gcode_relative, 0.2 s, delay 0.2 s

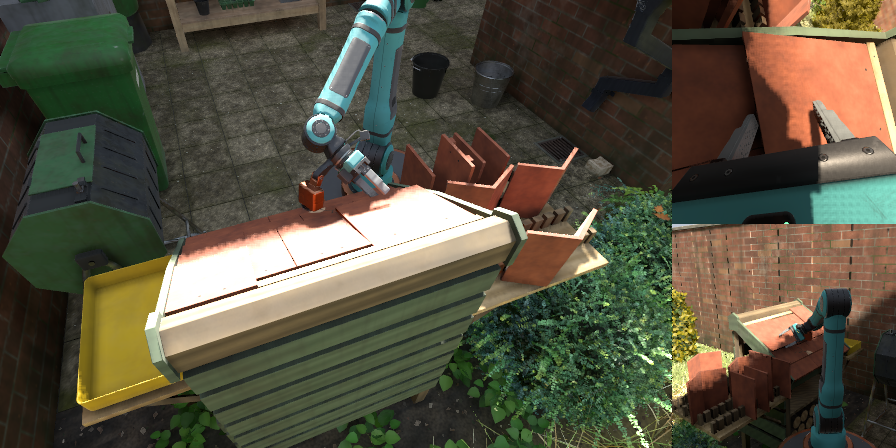R 506 221 910, 4 86 -50, 37 46 81, 76. Base. Camera 1204 502 1630, -57 -34 -75, -51 86 0

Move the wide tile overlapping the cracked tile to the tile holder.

G91 G1 X-3.8 Y-4.1 Z7.0 A4.5 B-5.0 C-3.8 S69.6
